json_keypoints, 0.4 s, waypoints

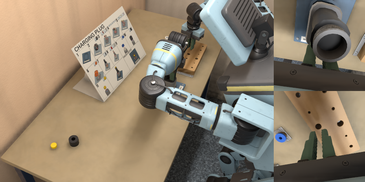R 477 -295 88, -1 -1 -100, -98 19 1, 11. L 446 -16 104, 1 0 -100, 11 -99 1, 13. Base. Camera 42 988 1091, 36 -60 -71, -86 -52 0
{"right": {"points": [478.3, -294.2, 208.5, 492.8, -297.9, 88.4, 462.1, -292.1, 88.6]}, "left": {"points": [444.1, -16.0, 224.3, 447.6, -32.8, 104.4, 443.9, -0.2, 104.2]}, "base": [0.0, 0.0, 0.000]}

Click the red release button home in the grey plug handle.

{"right": {"points": [480.1, -294.8, 207.9, 494.4, -298.5, 87.8, 463.7, -292.6, 88.0]}, "left": {"points": [445.0, -15.8, 223.3, 446.8, -26.2, 103.3, 444.5, -5.8, 103.3]}, "base": [0.0, -0.1, 0.000]}
